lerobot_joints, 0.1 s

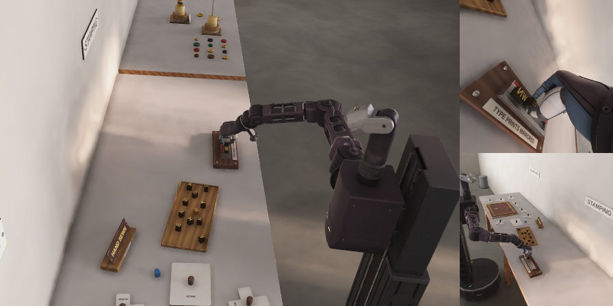R joints 98 90 -112 88 72 -36 -4, 458 -548 850, 6 -35 -94, 99 11 3, 8, tips 13 24 104, 13 50 105, 5 38 54, -9 35 48, -18 35 43. Torso joints 577. Base. Camera 427 1104 1983, 1 -81 -58, -99 -7 9
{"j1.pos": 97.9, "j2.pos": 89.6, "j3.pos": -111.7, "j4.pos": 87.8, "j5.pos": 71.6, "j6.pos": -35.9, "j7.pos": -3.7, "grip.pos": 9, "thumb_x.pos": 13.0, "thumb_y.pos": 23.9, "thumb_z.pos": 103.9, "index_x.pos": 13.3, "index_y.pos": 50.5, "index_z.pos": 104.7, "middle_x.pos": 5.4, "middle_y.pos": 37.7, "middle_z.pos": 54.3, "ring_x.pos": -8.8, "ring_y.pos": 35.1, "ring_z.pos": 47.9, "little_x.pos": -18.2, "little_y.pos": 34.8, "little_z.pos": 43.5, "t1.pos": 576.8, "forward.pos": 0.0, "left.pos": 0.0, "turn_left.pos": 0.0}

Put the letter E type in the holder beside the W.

{"j1.pos": 97.4, "j2.pos": 89.2, "j3.pos": -112.0, "j4.pos": 88.1, "j5.pos": 70.1, "j6.pos": -35.7, "j7.pos": -1.6, "grip.pos": 0, "thumb_x.pos": 13.6, "thumb_y.pos": 30.1, "thumb_z.pos": 102.4, "index_x.pos": 13.9, "index_y.pos": 44.4, "index_z.pos": 102.8, "middle_x.pos": 5.3, "middle_y.pos": 37.7, "middle_z.pos": 54.2, "ring_x.pos": -9.0, "ring_y.pos": 35.2, "ring_z.pos": 47.8, "little_x.pos": -17.9, "little_y.pos": 34.8, "little_z.pos": 43.4, "t1.pos": 576.8, "forward.pos": 0.0, "left.pos": 0.1, "turn_left.pos": 0.0}
